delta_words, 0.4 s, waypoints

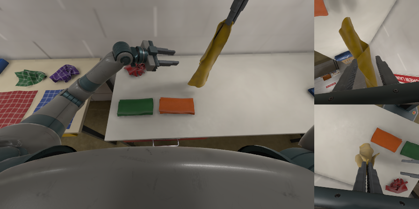R 284 224 486, 0 100 0, -97 0 -25, 4. L 87 388 475, 86 36 36, -27 -28 92, 51. Base. Head 0 62. Camera 1547, 0 88 47, 100 0 0

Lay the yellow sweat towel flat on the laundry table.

R left 9 near 5 cw 9 close 2 L right 10 up 6 near 5 tipaway 2 ccw 2 tipleft 1
